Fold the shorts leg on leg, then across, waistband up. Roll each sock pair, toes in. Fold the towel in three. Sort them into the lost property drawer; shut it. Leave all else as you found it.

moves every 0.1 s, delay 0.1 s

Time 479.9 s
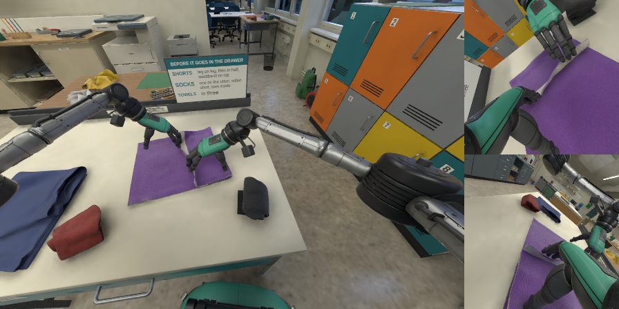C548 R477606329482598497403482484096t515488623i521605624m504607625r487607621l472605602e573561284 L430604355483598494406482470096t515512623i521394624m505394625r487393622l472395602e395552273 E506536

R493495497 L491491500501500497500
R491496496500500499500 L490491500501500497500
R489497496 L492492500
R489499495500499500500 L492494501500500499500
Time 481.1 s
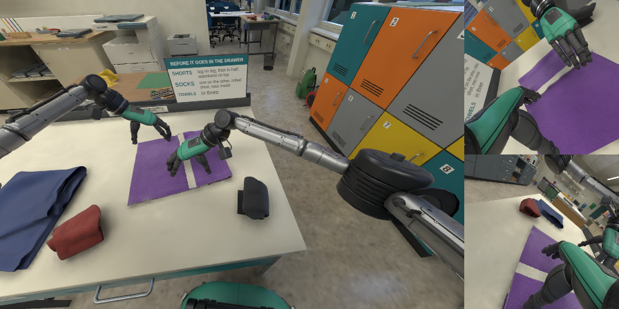C548 R463605324484599496403483481096t516488623i521605624m504607625r487607621l472605602e563560286 L422598356490599497405490470096t515512623i521394624m505394625r487393622l472395602e393549271 E506536

R485501495 L492496502501500498500
R485501495e490497501 L491495503501500498500
R486501495 L491495503501500498500
R486500495 L490495504501500498500
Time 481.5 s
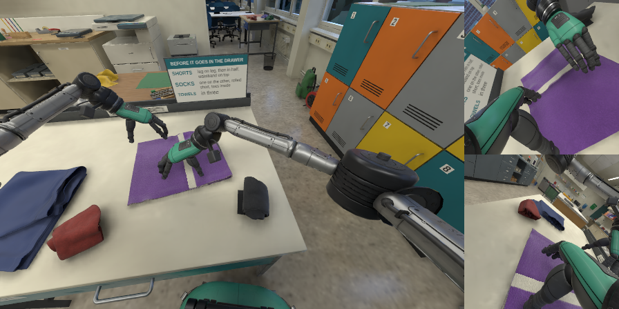C548 R457605321484599496403483481096t516488623i521605624m504607625r487607621l472605602e558560286 L419596357493600498405493470096t515512623i521394624m505394625r487393622l472395602e393549271 E506536

R486501495 L490496504500500497500
R486501495e489496501 L490496504500500497500
R487502496e491493502 L490497503501500498500
R489501496e492493502 L491497502501500498500
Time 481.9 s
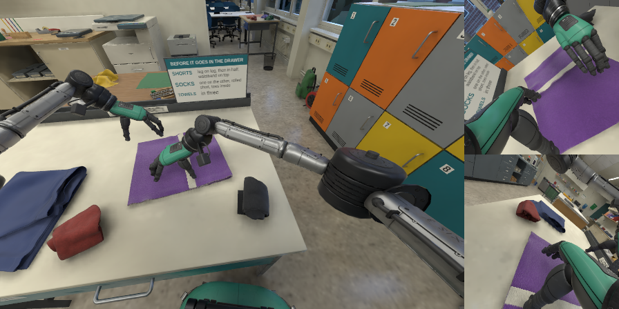C548 R451606319484599496403483481096t516488623i521605624m504607625r487607621l472605602e553558286 L414595358497600499405497470096t515512623i521394624m505394625r487393622l472395602e395548273 E506536

R492501497 L494498501501500498500
R494500498 L496498501
hold
hold
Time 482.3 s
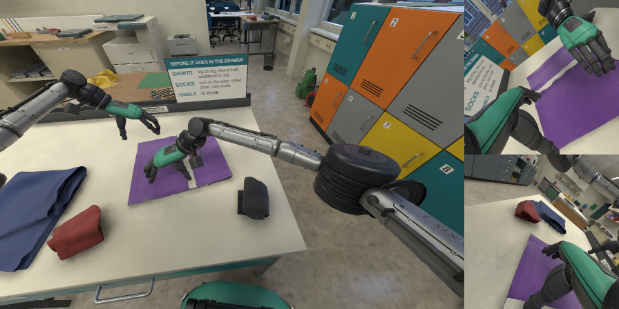C548 R447607318484599496403483481096t516488623i521605624m504607625r487607621l472605602e551557286 L412594359500600500405500470096t515512623i521394624m505394625r487393622l472395602e395548273 E506536

hold
hold
hold
hold
hold
hold
hold
L500500500
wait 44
R500498499t499507501i500497501m500497500r500496500l500498501 Lt500492502i500503501m499504501r500503500l500502501
R499495499501499499500t499513501i500491501m500491500r500491500l500494503 L499500501500499499500t500487501i500508501m499510500r500508500l501506503
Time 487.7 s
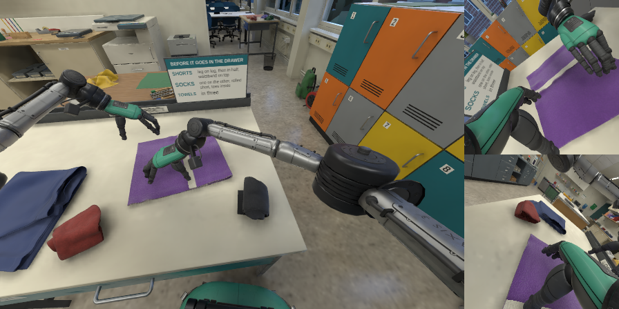C548 R447606318484599496403483481096t515490623i521604625m504606625r487605621l472604603e551557286 L412594359499600500405499470096t515510623i521395624m504395625r487394622l472396602e395548273 E506536

R498492498501498498500t500515501i500488500m500487500r500487500l500492504 L499500501500498499500t500484501i500511501m500513500r500511500l501508504
R497490497t500513500i500490499m500487500r500487500 L498501502500497500500t500488500i500513500m500512500r500511500
R497489496501499497500t500512500i500490499m500488500r500487500l500496502 L497502502500497500500t500489500i500512500m500512500r500511500l500505503
R496490495501498497500t500514500i500488500m500488500r500487500l501493503 L497503503500496500500t500488500i500512500m500512500r500511500l500508503
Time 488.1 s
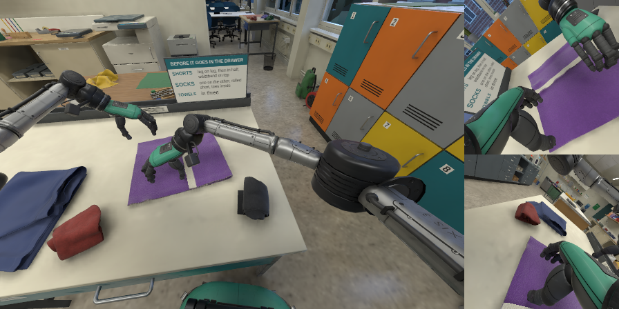C548 R447603317487599497403486479067t515508624i521589625m505590625r487589621l472596607e549555287 L411595360500600500406500467066t515493624i521411625m504411625r488409622l472404606e395549273 E506536

R495492493501497496500t500508500i500486500m499488500r500488500l501488503 L496504503500496500500t500488500i500512500m500512500r500511500l500512503
R494494493501497496500t500505500i500494500m499488500r500495500l500484502 L496505503500496500500t500496500i500511500m500510500r500512500l500515502
R493496492501496495500t500503500i500495500m500495500r500495500l500488500 L495506504500496500500t500498500i500505500m500505500r500505500l500511500
R493498491501496495500i500497500m500496500l500497499 L495506504500495500500t500498500i500503500m500503500r500505500l500504500
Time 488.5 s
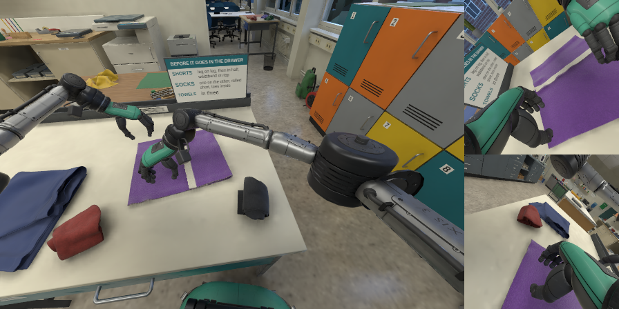C548 R444601314493600498404493474045t515517624i521577625m504576625r487578621l473579609e545552287 L409597361500600500408500461044t515483625i521424625m504425625r488422622l472421609e395549273 E506536

R493498491502496495500t500498500i500500501m501500500r500497500l500498500 L495507504500496500500l500502500
R494498492501496496500t500507499i500496500m500497500 L496506503501496500500t500494499i500505499m500502500
R495499493501497497500t500501500i500499500m500499500 L497505503t500499500i500501500m500500501
R496499495501498498500t500507499i500495499m500498500 L498503502500498500500m500499500
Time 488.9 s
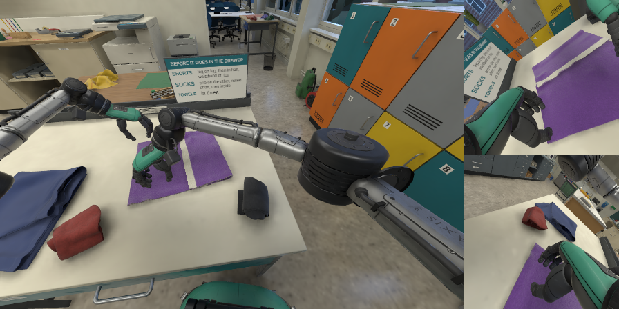C548 R442600311499600500405499469038t515521624i521574625m504574625r487575621l472577609e541550286 L407600363501600500410501456037t515479624i521427625m504426625r488424622l472423609e396550273 E506536

R498500497t500498500i500501500m500501500
Ri500501500 L500500501
Rm500501500
Lm500501500
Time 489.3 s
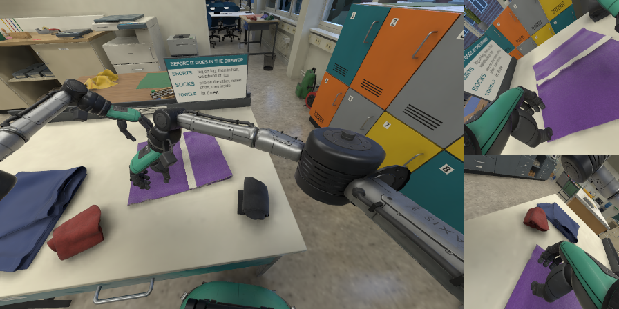C548 R442600310500600501405500468040t515520624i521574625m504575625r487575621l472577609e540549286 L407600363501600500411500455040t515480624i521426625m504425625r488425622l472423609e396550274 E506536

hold
L502499500 B500501500
L504499500 B499504500
L507500501 B498507500
L509500501 B497509500
L511500501 B497511500
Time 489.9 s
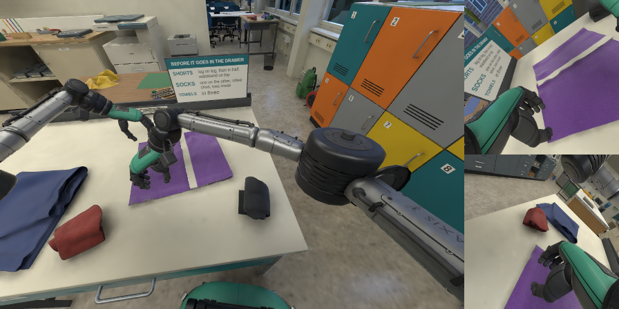C548 R442600310499600500405500468040t515519624i521574625m504575625r487575621l472577609e540549286 L409600364500600500411500455039t515480624i521426625m504426625r488425622l472423609e396551274 E506536

L513500502 B497513500
L515500503 B496514500
L515500503 B496515500
L515499502 B496515500
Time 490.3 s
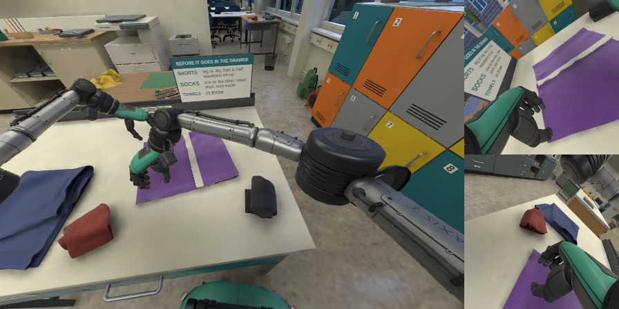C548 R442600310499600500405500468040t515519624i521574625m504575625r487575621l472577609e539549286 L415600365500600500411500455039t515480624i521426625m504426625r488425622l472423609e397551275 E506536

L515499502 B496515500
L515500502 B496514500
L513499502e501498502 B497513500
L511500502e501497502 B497510501
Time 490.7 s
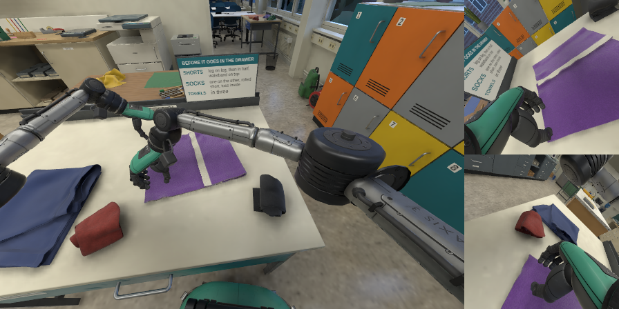C548 R442600310500600501405500468040t515519624i521574625m504575625r487575621l472577609e540549286 L421600366500600500411500455039t515480624i521426625m504426625r488425622l472423609e398551276 E506536

L508500501 B497508500
L506499500 B498506500
hold
L501499501
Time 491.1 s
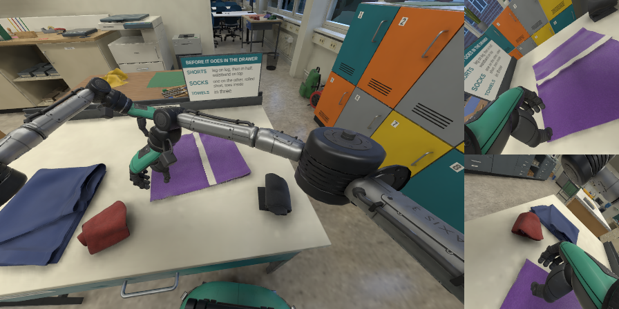C548 R442600310500600501405500468040t515519624i521574625m504575625r487575621l472577609e540549287 L424600367500600500410500455039t515480624i521426625m504426625r488425622l472423609e399551276 E506536

hold
hold
hold
hold
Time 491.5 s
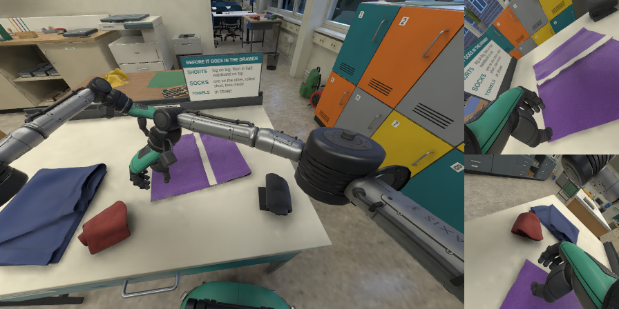C548 R442600310499600500405500468040t515519624i521574625m504575625r487575621l472577609e540549286 L424600367500600500411500455039t515480624i521426625m504426625r488425622l472423609e399551276 E506536

R500504500 L500504500
R499509499 L500509500
R499511499 L500511500
R499511499 L500510500
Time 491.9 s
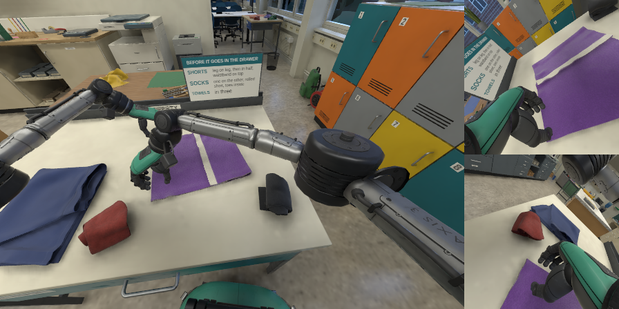C548 R441602310499600500405500468040t515519624i521574625m504575625r487575621l472577609e540551286 L424602367501600500411500455039t515480624i521426625m504426625r488425622l472423609e399552276 E506536

R499511499 L500510499
R499511499 L501511499
R499510500500500499500 L501511499
R499510500 L500510500
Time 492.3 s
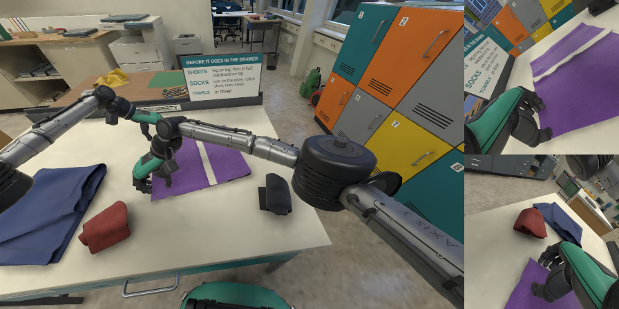C548 R441607310500600500405500468040t515519624i521574625m504575625r487575621l472577609e539553285 L424607367501600500411500455039t515480624i521426625m504426625r488425622l472423609e400554276 E506536

L500506500
R500502499 L500502500
hold
hold
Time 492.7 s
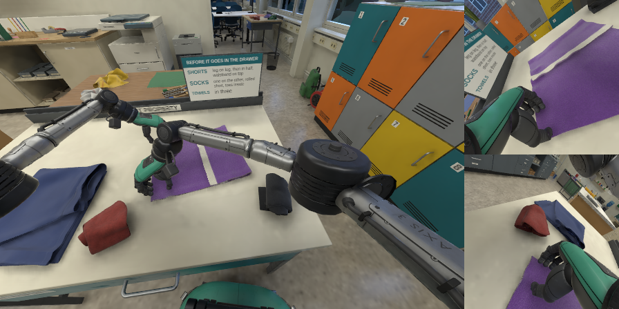C548 R441609310500600500405501468040t515519624i521574625m504575625r487575621l472577609e538554285 L424609367501600500411500455039t515480624i521426625m504426625r488425622l472423609e400554276 E506536

R500501500 L500500499
R500502500 L500502500
R500503499 L500504500
R500504499 L500504500
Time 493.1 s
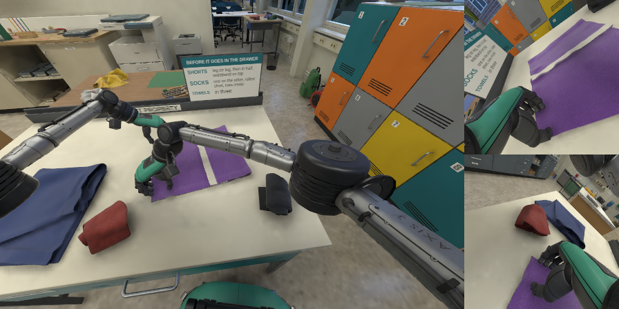C548 R441610310500600500405500468040t515519624i521574625m504575625r487575621l472577609e538554285 L424610367501600500411500455039t515481624i521426625m504426625r488425622l472423609e400555277 E506536

R500504500 L500504499
R500505500 L500504499
R500504500499500500500 L500504500m500499500
Rt500501501m500500501 Li501499500
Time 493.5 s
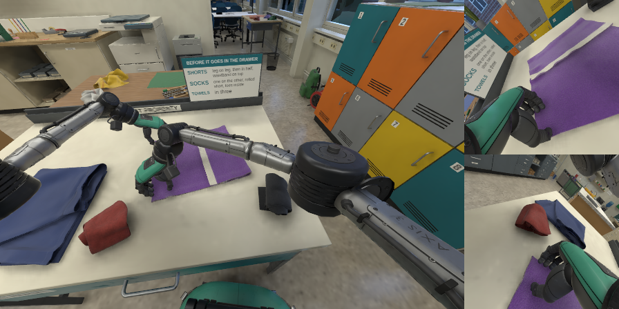C548 R440611310500600500405500468040t515518624i521574625m504574625r487575621l472577609e537555285 L424611367501600500411501455040t514481624i521426625m504426625r488425622l472423609e400555277 E506536

L500504500
Ri500501501m500501501 Lt501500500
R501505500 L499505500m500499501
Ri500502501
Rt500501500
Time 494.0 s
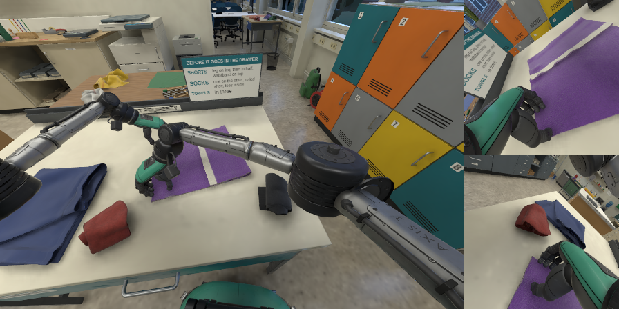C548 R440610310500600500405500468040t515519625i521574626m504574625r487575621l472577609e537555285 L424611367501600500411501455040t515481624i521426625m504426625r488425622l472423609e400555277 E506536

R500505500i501502500 Li500499500
hold
Rt500507499i500494499m500495500r500495500l500496500 L500505500t501495500i500504500m500505500r500506500l500504500
R501504501i500494500 L501504500t500495500
R502504501m500495500r500495500l500496500 L501505501i500504500m500505500r500506500l500504500
R503504501t501504500i500495500m500495500r500495500l500495500 L501505501t500495500i500505500m500505500r500506500l500505500
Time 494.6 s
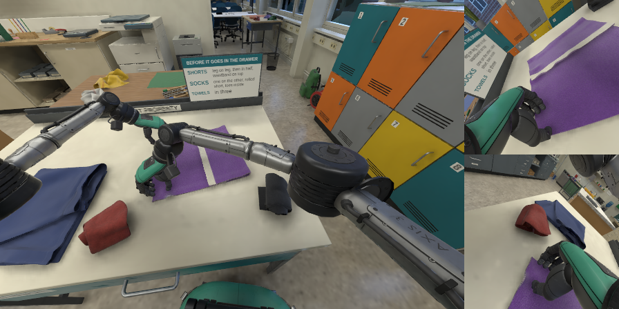C548 R441610310500600500405500468030t514524624i521569626m504569625r487570621l472573609e538555285 L424611367501600500411501455033t515478624i521430625m504431625r488431622l472427609e401555277 E506536

R503504501t501503500i500494500r500495500 L501504501m500505500r500506500
R503504502t501503500i500494500m500495500r500495500l500495500 L502505501t500495500i500505500m500505500r500506500l500505500
R503504502t501504500i500494500m500496500r500495500l500495500 Lt500495500i500505500m500505500r500506500l500505500
R504504501i500494499m500496500r500495500l500494500 L501505501t500494500i500505500m500505500r500506500l500506500
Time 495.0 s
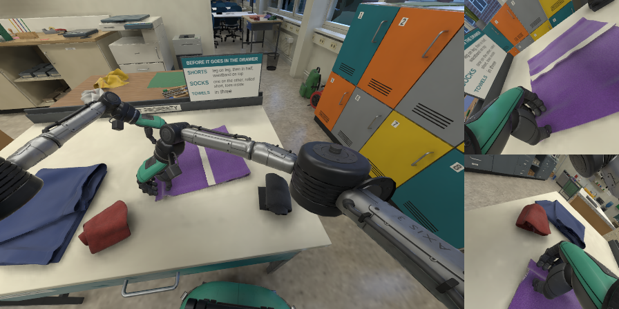C548 R442610310500600500405500468021t515527624i521563626m504564625r487564622l472566609e538555285 L425611368501600500411501455024t515475625i521435625m504437625r488438622l472433610e401555278 E506536

R504504501t500504500i500494499m500496500r500495500l500494500 L502505501t500494500i500505500m500505500r500506500l500506500
R503505501t500504500i500495500m500496500r500495500l500494500 L502504501t500494500i500505500m500505500r500506499l500506500
R503504501t500503500m500496500r500495500l500494500 L502505501t500493499i500505500m500505500r500506499l501506500
R503504501t500504500i500495500m500496500r500495500l500494500 Lt499493499i500505500m500505500r500506500l501506500
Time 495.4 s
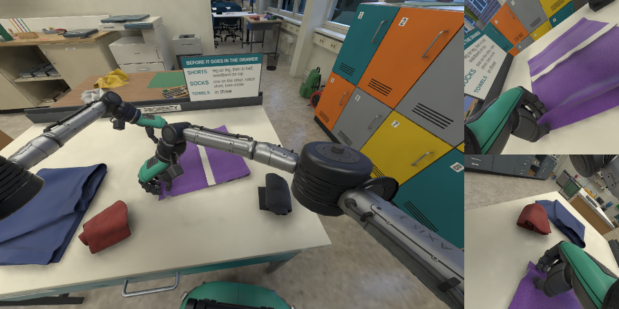C548 R442610310500600500405500468012t514531624i521558626m504559625r487557622l472559610e540555285 L425611368501600500411501455012t516469625i521441625m504443625r488446621l472441610e401555278 E506536

R503505502t501505500i500494500m500496501r500495500l500494500 L501505501t499493499i500505500m500505500l500506500
R503505502t501505500i500493499m500496500r500495500l501494500 L501505501i500506500m500505500r500505500l500506500
R504505502t501506500i500498499m500495500r500495500l501494500 L501505501t499499500i500506500m500505500l500506500
R504505502t501507500m500494500r500495500 L501505501i500506499m500505500
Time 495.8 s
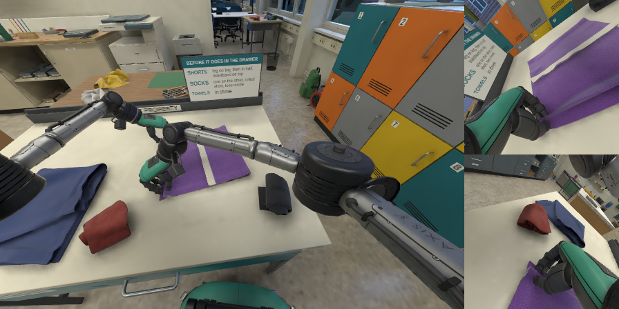C548 R443610311499600500405499468007t514533625i521555626m504555626r487551622l472551610e540555285 L426611368501600500411501455006t515468625i521447626m504448626r487452622l472449610e402555278 E506536

Rt501502499r500496500 L501505501i500507498m500506499
Rt501501499m500494499 Lt501481495i499509497m500504498
R502504501t501511497i500494498m500497498 Lt503466487i498515493m501506496
Rt503526491i499487495m501494496 Lt505457479i497520490m501509494
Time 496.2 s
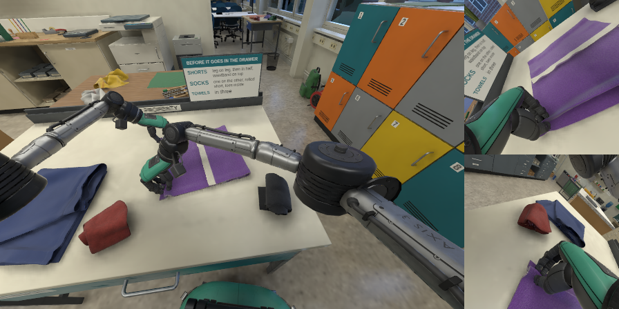C548 R444610311500600500405500468004t514534625i521555626m504551626r487547622l473549610e541555286 L427611368501600500411501455001t515467625i522450626m504450625r487453622l472451610e402555278 E506536

Rt505538483i498481492m501491495 Lt505459479i497521489
R501504501t507539480i498480491m501489494 Li496521490
Ri496482491
R500505500i494484492 L499505501i497522489m501511494
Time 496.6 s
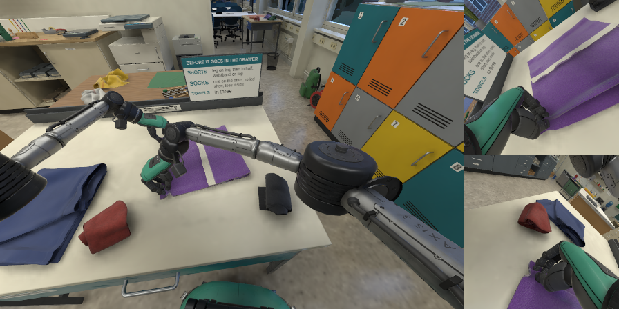C548 R444610311500600500405500468000t513539624i523551625m503552625r487547622l473549610e541555286 L427611368501600500411501455000t515465625i521450625m504450625r487453622l472451610e402555278 E506536

Ri497483491 Lt505460479
Ri497482491
hold
hold
